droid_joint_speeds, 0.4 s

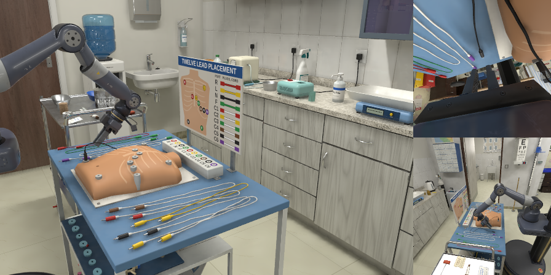R joints -7 71 62 10 88 10, 467 87 81, -67 10 -74, -14 -99 -1, 21. Torso joints 577. Base. Camera 103 -1300 563, 51 79 -32, 84 -55 -1

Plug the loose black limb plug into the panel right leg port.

[0.00, 0.24, -0.25, 0.01, 0.21, 0.03, 0.81, 0.000, 0.000, 0.000, 0.000]
